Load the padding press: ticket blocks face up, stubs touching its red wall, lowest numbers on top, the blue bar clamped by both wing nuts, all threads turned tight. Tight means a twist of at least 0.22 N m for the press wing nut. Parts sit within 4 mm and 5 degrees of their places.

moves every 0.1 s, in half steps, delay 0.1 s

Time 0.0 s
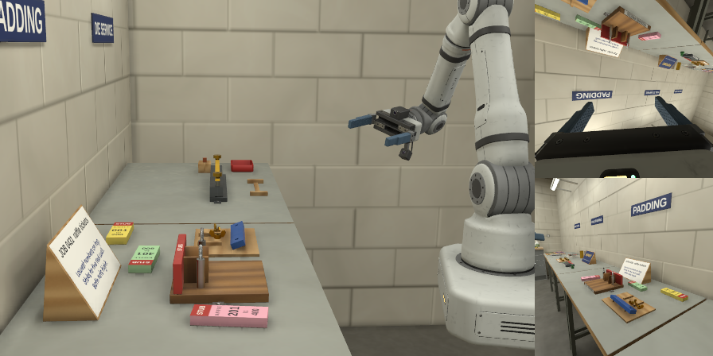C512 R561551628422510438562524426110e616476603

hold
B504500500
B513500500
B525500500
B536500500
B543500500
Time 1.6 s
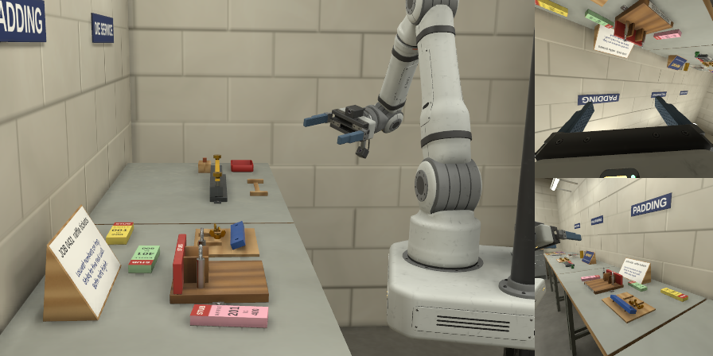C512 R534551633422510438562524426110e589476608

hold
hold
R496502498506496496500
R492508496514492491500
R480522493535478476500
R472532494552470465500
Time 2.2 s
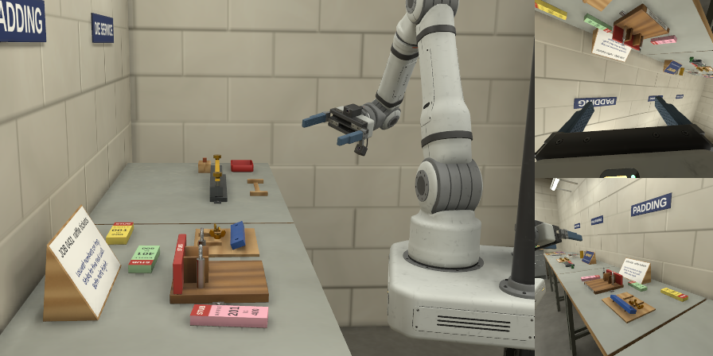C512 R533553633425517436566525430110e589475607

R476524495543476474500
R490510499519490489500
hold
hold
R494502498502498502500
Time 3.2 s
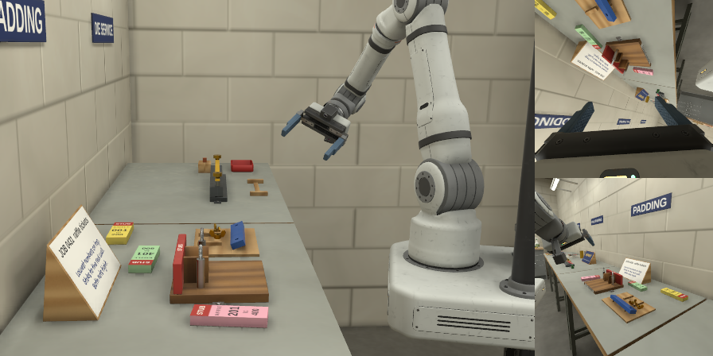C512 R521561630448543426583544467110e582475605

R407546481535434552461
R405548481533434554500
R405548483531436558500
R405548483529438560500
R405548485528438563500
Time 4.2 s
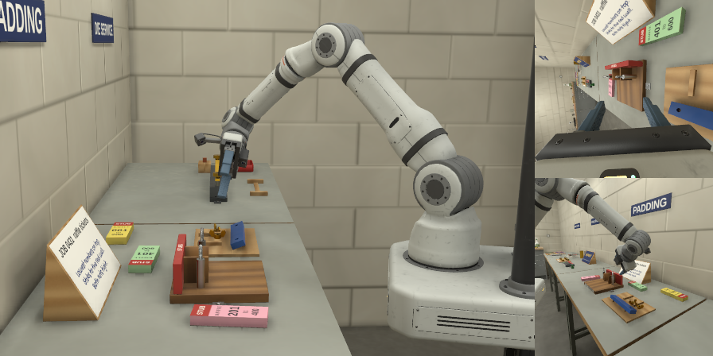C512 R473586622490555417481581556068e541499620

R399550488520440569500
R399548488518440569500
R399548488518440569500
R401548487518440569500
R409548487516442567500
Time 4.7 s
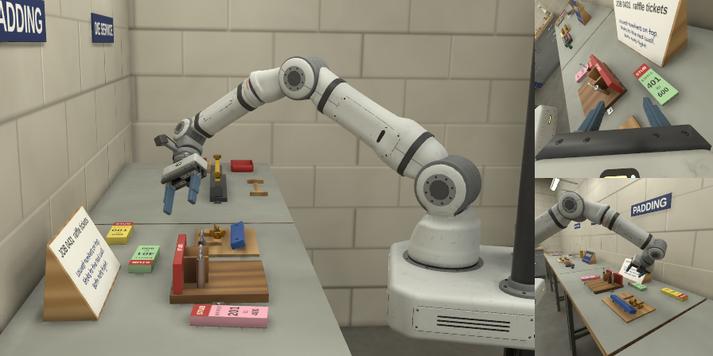C512 R447599618498564423416540536068e522518619

R421546484513446561500
R449546477509456546500
R472544469504468528500
R491534474501482512500
R497522484500492504500
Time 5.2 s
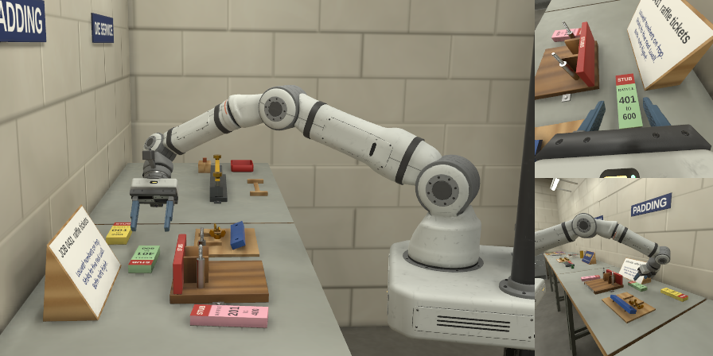C512 R433611612501569428400501500068e511534615

R500508494
hold
hold
R500500500
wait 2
R498502500
R496508498
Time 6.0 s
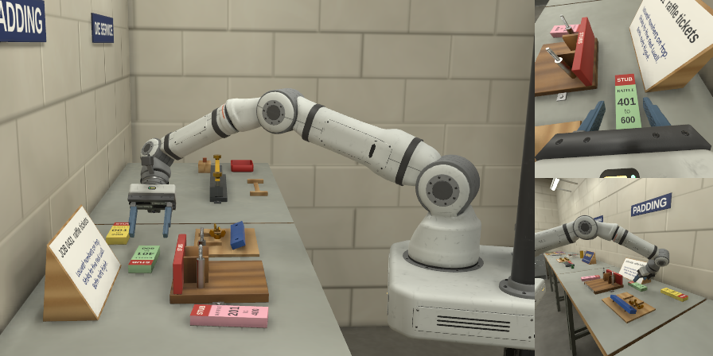C512 R433613610501570428400500498068e510536614

R494516492
R495524484
R496536470
R500546462
R500540466
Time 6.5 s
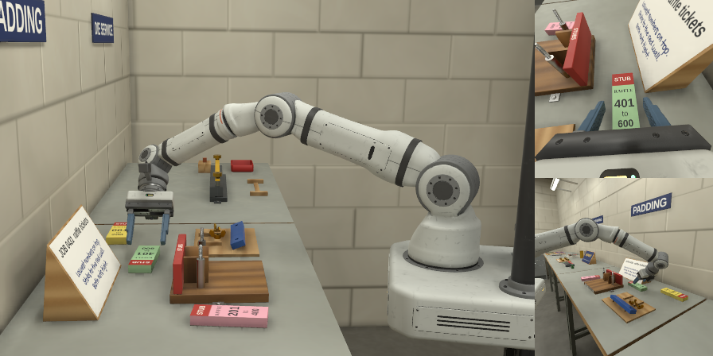C512 R431618607502569428400500498068e508539613

R501526478500500500460
R501512488500500500460
R502506494500500500460
R500502498500500500460
R500500500500500500460
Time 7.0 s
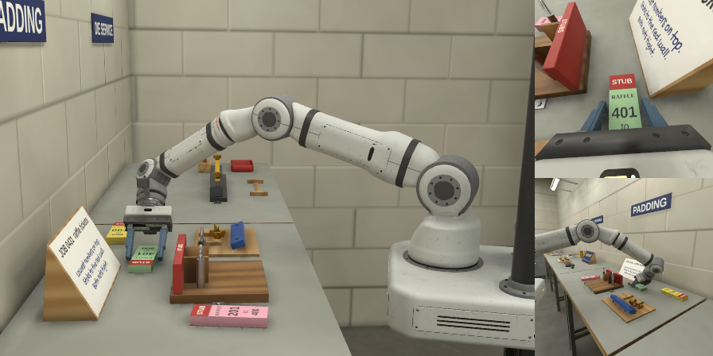C512 R432624602502569428400500498057e507540611

R500500500500500500490
R500500500500500500490
R500500500500500500490
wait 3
R500490500
R502476500
R502444500502500502500
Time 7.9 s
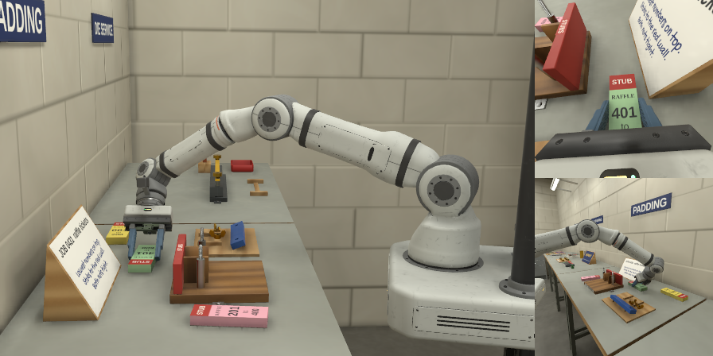C512 R431623602502569428400500498050e507540611

R504414498504506504500
R512394493512524499500
R523394485522544491500
R539402474529562486500
R552416465531572488500
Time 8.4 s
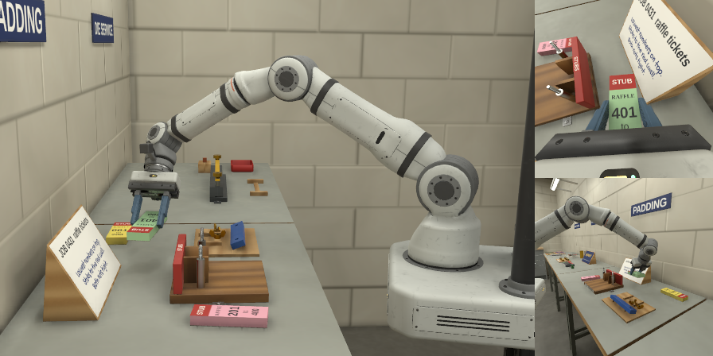C512 R434601600489577437402502519050e516517606

R566442460534582492500
R572468460534590494500
R570488460528586502500
R564498462523578511500
R562500464515570519500
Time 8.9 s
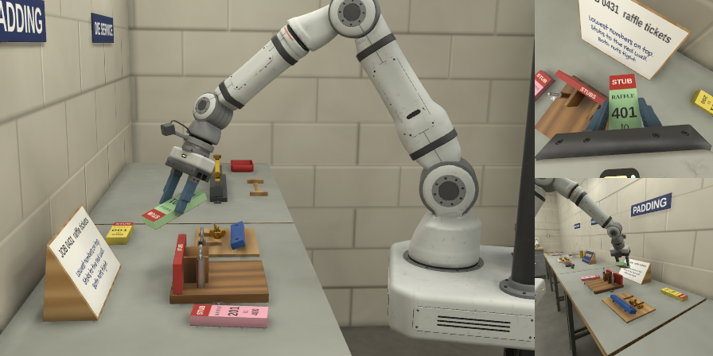C512 R450591590460590480440491579050e545483586

R564496456506564530500
R562496460498552532500
R548496471495532524500
R529498482493516514500
R517500485493506510500
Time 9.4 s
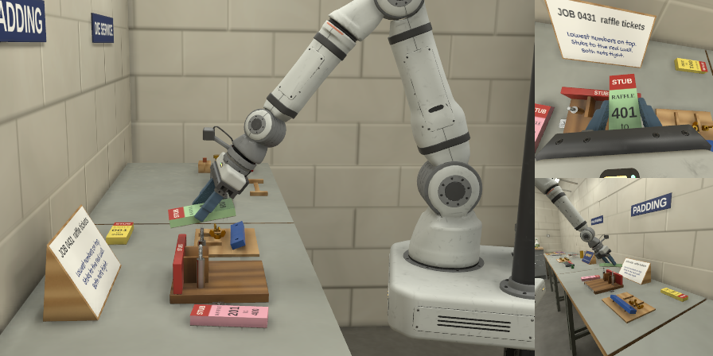C512 R464590581439579505483480596050e563474575

R517500485493504510500
R521498483491504511500
R521498483492506508500
R521500483493508510500
R531510476487508513500
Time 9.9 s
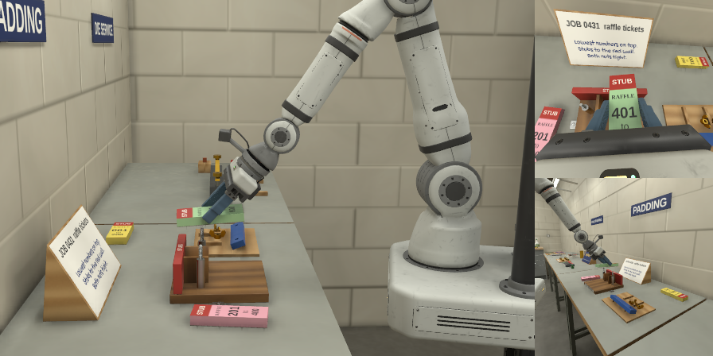C512 R469590577432574504489485598050e567473573

R540524468481506513500
R534542472480502507500
R519554483482500501500
R506546494
R502528498496500498500
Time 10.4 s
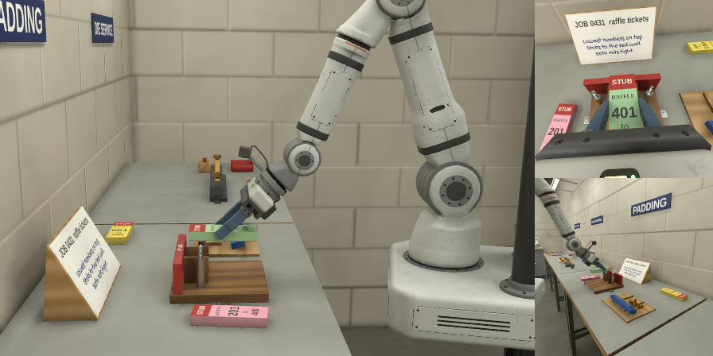C512 R476599571428569496493499600050e563474573

R502510500
hold
hold
R500500500
hold
hold
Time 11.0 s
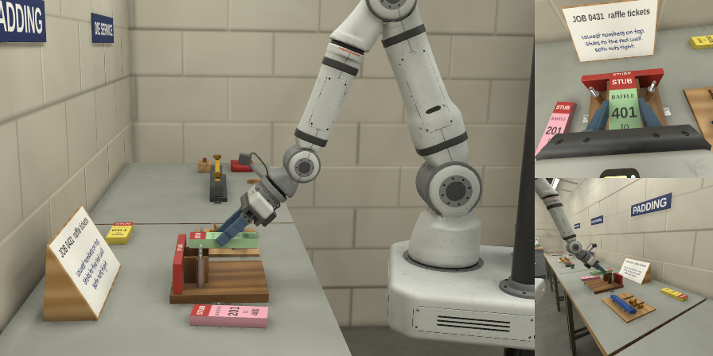C512 R476601571428569495493500600050e559476573

R496500500
R494504498
R490516499
R490528499
R494540500
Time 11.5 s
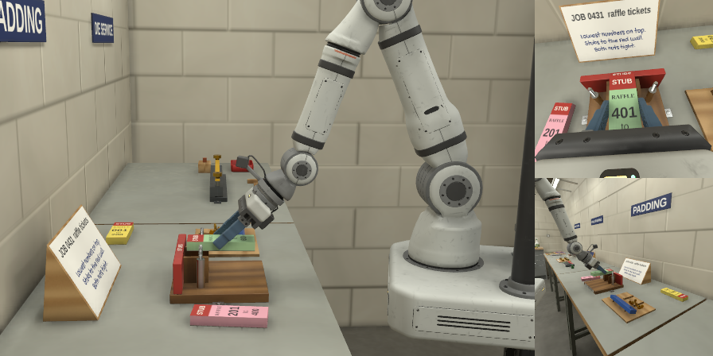C512 R475603571428569495493500600050e557476573

R498546500
R500550500
R500548498
R496540498
R494530500
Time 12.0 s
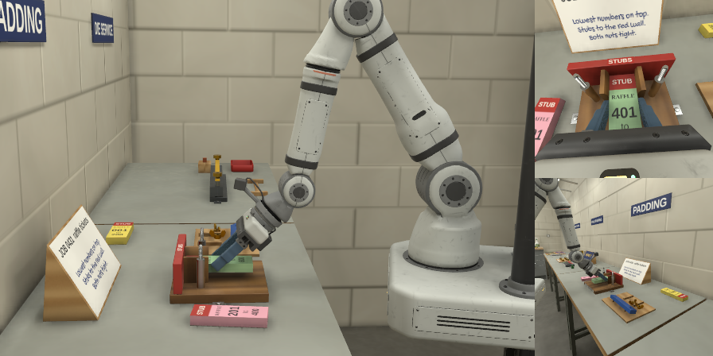C512 R474615571428569495493500600050e543483573

R492516500
R494506500
hold
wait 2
R494500500500500500514
R496500500
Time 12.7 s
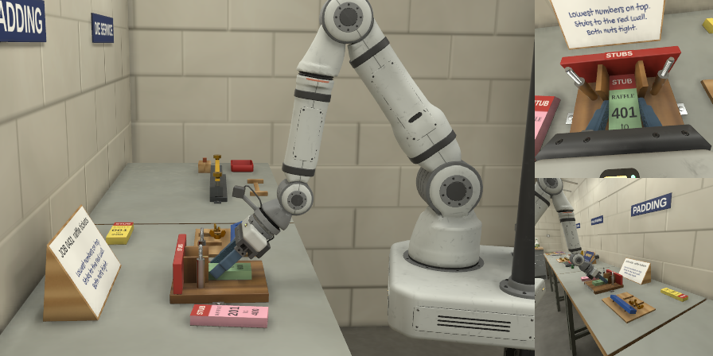C512 R474618571428570495493500600050e538486573

hold
R498498498
R500490498
R502476500
R508448502
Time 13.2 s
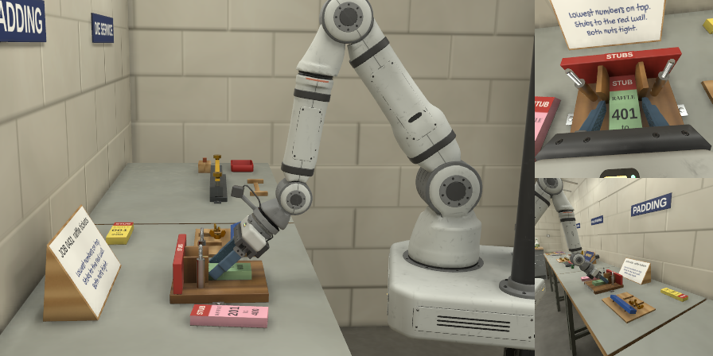C512 R473618570429570495493500600064e539486573

R514420501498500502504
R514400497499500510500
R505398490499500516500
R482420467497502518500
R457444440495502516500
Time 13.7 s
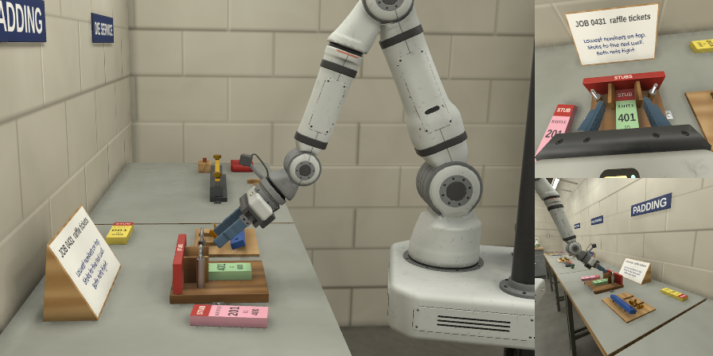C512 R475598570424565495493500600068e560475573

R445476413493502512500
R454496392492502508500
R481508383492502504500
R512510383492500502500
R548510393492500498500
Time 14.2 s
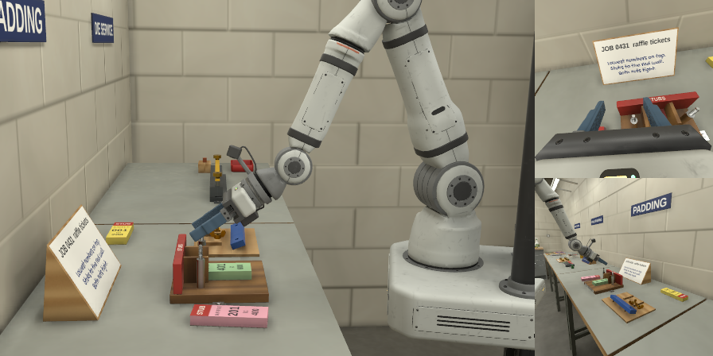C512 R465592548418557493495505600068e558476563

R577512408494502494500
R596518429498504492500
R599528450501504490500
R577548474505508486500
R547566489507512484500
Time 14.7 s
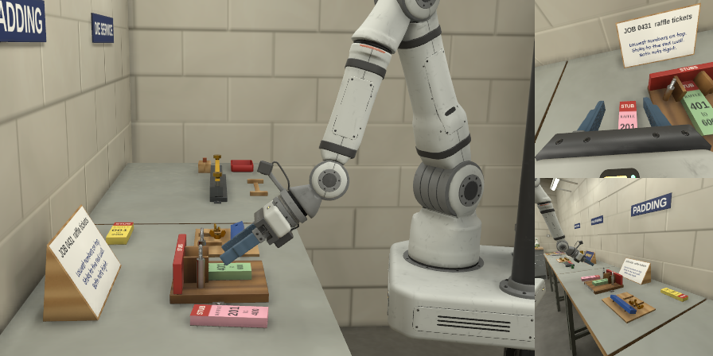C512 R484596527421561494498508600068e565476552

R522576497509510485500
R508572500509506487500
R502550502508502492500
R500528502
hold
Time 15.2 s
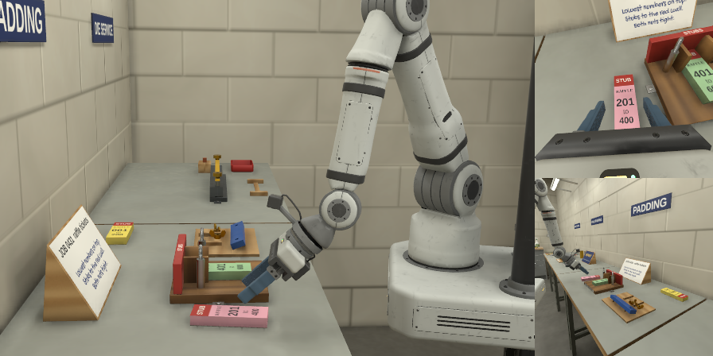C512 R491612525428569504506500600068e556482541

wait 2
R500500500
hold
R494506500
R484516503
R470532504
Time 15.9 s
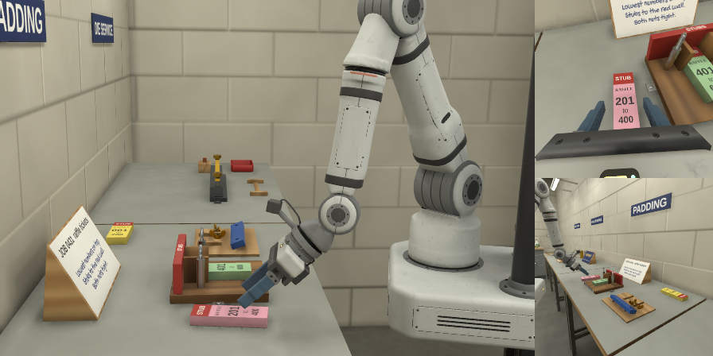C512 R491614525428569504505500600068e554483540

R460544504
R466538502
R478526501498500498460
R490512501498500500460
R496506500500500500460
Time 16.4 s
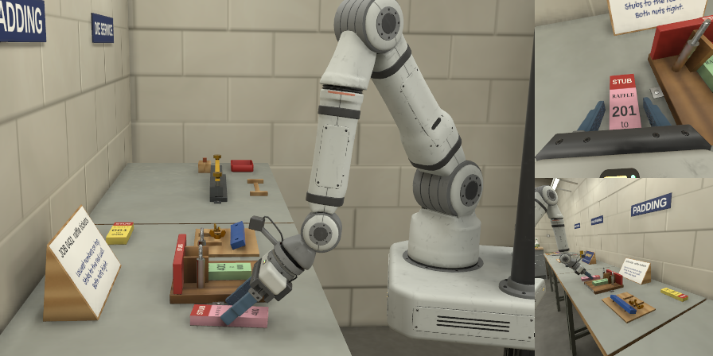C512 R483623526428570504505500600068e544490537

R498502500
R500500500500500500460
R500500502500500500460
R500500500500500500490
R500500500500500500490
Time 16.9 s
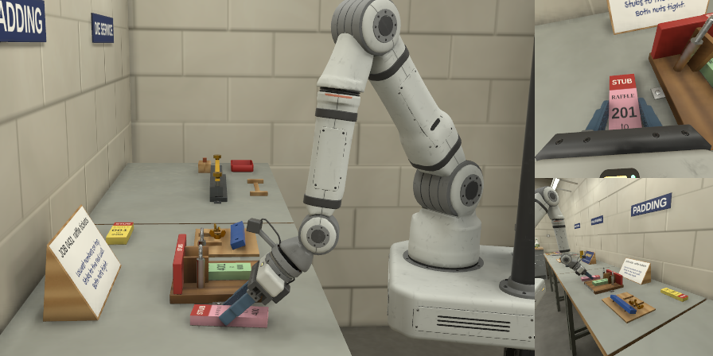C512 R482623526428570504505500600050e543491537

R500500500500500500490
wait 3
R500488500
R500474500
R500440502496500504500
R496410504493500510500
R481390519489500517500
R464384540489500519500
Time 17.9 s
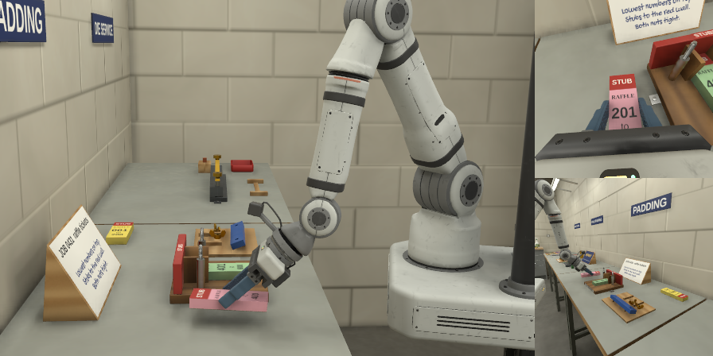C512 R482613526426568502505503600050e551484543

R450384573491500521500
R448390601493500520500
R461414622499498516500
R477446631506498508500
R501482628512498499500
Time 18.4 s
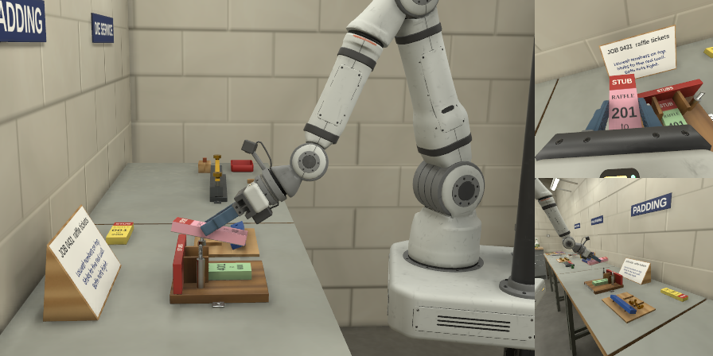C512 R471586546417555497503511599050e567473563

R516508613514496491500
R522540579513490485500
R519564547511486479500
R511578519507488478500
R504574506505492480500
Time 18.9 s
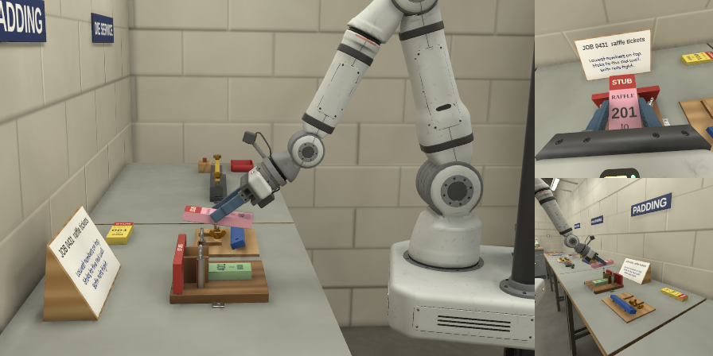C512 R474590570422562496496501600050e568473572

R504554500
R502530498
R502510500500500498500
R500502500
hold
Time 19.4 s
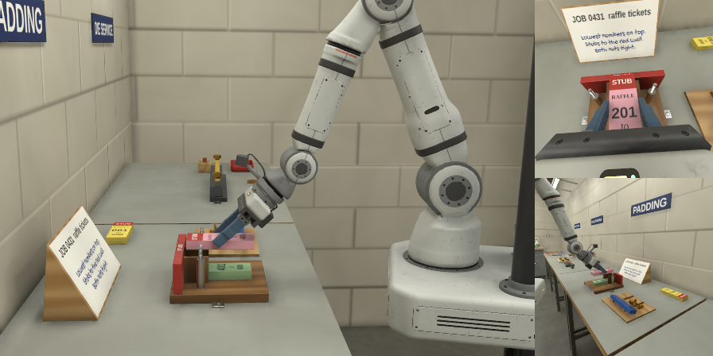C512 R475602571428569495493500600050e558476573

hold
hold
R500500500
R498504498
R498514498
R498526498
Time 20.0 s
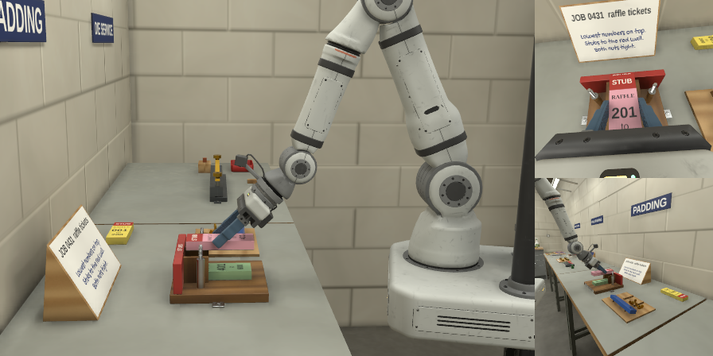C512 R475602571428570495493500600050e557476573

R500538500
R498542500
R496538500
R494530498
R494516498
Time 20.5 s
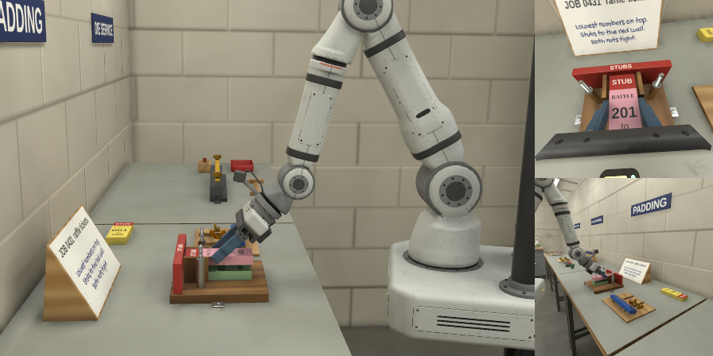C512 R474611571428570495493500600050e547481573

R494506498
hold
hold
hold
R494500500500500500514
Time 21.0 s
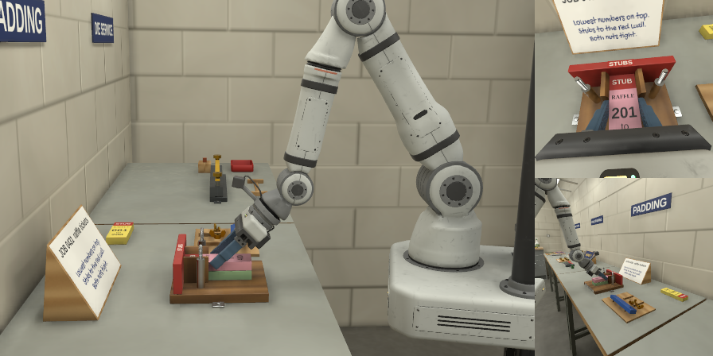C512 R474613571429570495492500600050e544483573

R496500500
hold
R500498500
R500490500
R502474500500500502504
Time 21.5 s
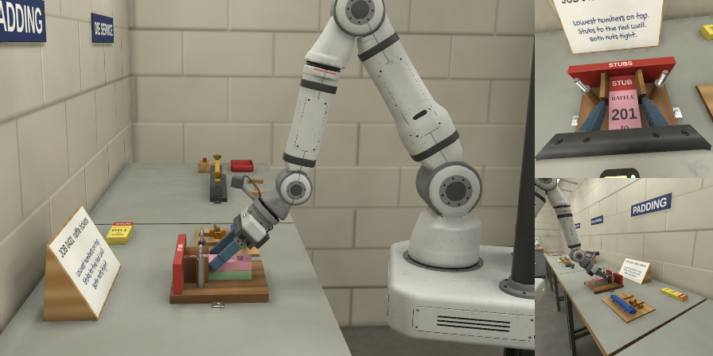C512 R473613571429570495492500600064e544483573

R504442504500502508500
R505412510501504516500
R492392529503512526500
R469392552506522532500
R438412578510534530500
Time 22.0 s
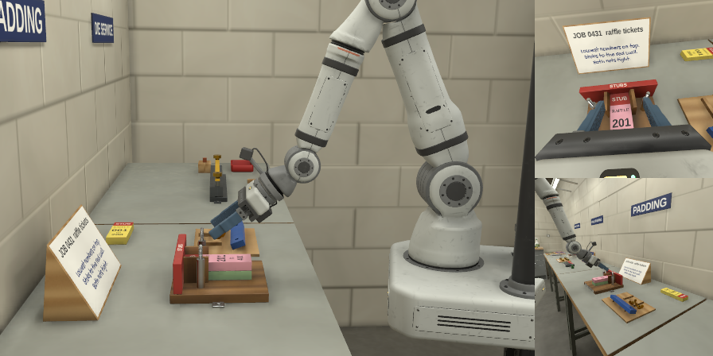C512 R472594574420560500498497600068e559476573

R415438595513542525500
R404466606517548521500
R400484610517552517500
R400492610517554513500
R402492610517556511500
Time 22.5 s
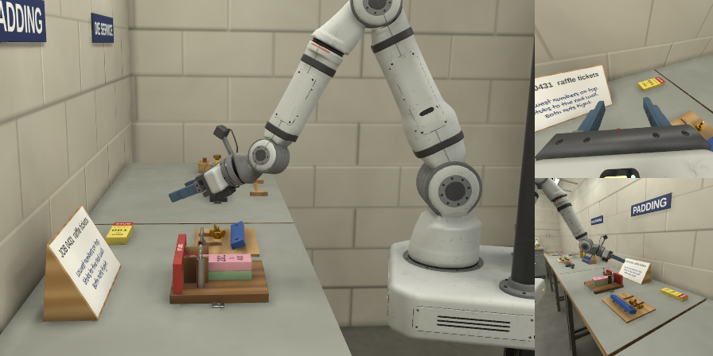C512 R450582599417541539537488592068e553478574

R404494610513558509500
R404494608509560510500
R404494608503562510500
R408496603499562510500
R411498599491558511500
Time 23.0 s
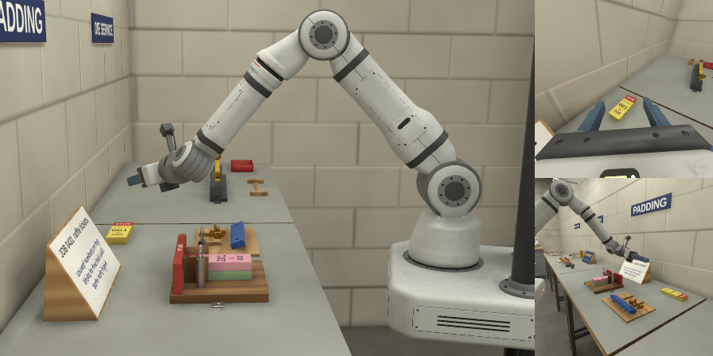C512 R426580627445531578579487560068e528495576

R417502593483554513500
R426512580475550513500
R440528567468546510500
R459554546460536504500
R478576529456528498500
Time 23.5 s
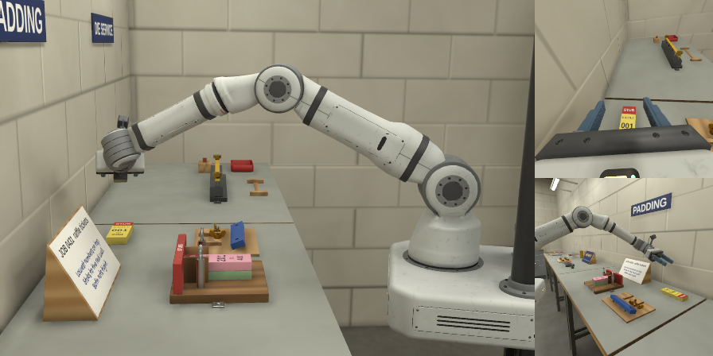C512 R408584648481545587598502520068e507521583

R493588514462518494500
R498594508472512494500
R500588506484506495500
R500580508492502496500
R500558508
